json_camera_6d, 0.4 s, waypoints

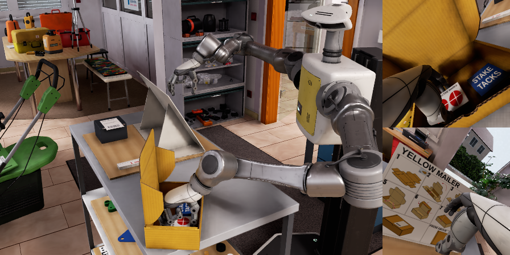R -34 -156 1605, -5 92 38, -98 2 -17, 74, tips 11 6 134, 26 97 136, 7 96 135, -11 43 71. L -37 276 1045, 0 92 40, 100 3 -7, 52, tips 12 -10 134, 26 -79 136, 7 -79 135, -11 -46 60. Base. Camera 692, -2 -92 -39
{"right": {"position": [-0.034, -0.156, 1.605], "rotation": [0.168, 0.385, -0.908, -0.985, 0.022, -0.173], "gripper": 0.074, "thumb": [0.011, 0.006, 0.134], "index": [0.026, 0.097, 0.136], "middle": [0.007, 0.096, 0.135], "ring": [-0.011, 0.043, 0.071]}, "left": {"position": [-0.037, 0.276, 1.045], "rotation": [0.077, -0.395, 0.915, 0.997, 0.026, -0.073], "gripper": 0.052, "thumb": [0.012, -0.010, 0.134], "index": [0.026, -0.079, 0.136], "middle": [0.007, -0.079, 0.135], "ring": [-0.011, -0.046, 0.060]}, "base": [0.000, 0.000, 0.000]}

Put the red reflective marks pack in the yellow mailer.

{"right": {"position": [-0.035, -0.156, 1.606], "rotation": [0.168, 0.385, -0.908, -0.985, 0.022, -0.174], "gripper": 0.075, "thumb": [0.012, 0.006, 0.134], "index": [0.026, 0.097, 0.136], "middle": [0.007, 0.096, 0.135], "ring": [-0.011, 0.044, 0.071]}, "left": {"position": [-0.037, 0.285, 1.050], "rotation": [0.077, -0.393, 0.916, 0.997, 0.028, -0.072], "gripper": 0.052, "thumb": [0.012, -0.010, 0.133], "index": [0.025, -0.079, 0.135], "middle": [0.008, -0.079, 0.135], "ring": [-0.011, -0.046, 0.060]}, "base": [0.000, 0.000, 0.000]}
